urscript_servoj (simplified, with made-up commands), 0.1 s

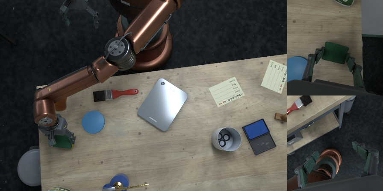R joints 115 58 -95 130 -87 62 -116, 390 -58 119, 24 14 -96, 51 -86 0, 126. L joints 91 21 -87 35 81 -71 66, 871 190 32, 32 19 -93, 51 -86 0, 81. Torso joints 386. Camera 643 500 1159, -14 -12 -98, -60 80 -1
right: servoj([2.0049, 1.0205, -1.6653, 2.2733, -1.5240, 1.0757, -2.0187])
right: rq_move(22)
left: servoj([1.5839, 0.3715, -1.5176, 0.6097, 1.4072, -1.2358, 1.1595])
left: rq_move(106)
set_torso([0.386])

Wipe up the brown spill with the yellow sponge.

right: servoj([2.0047, 1.0205, -1.6651, 2.2726, -1.5233, 1.0757, -2.0196])
left: servoj([1.5824, 0.3686, -1.5179, 0.6036, 1.4082, -1.2347, 1.1563])
left: rq_move(109)
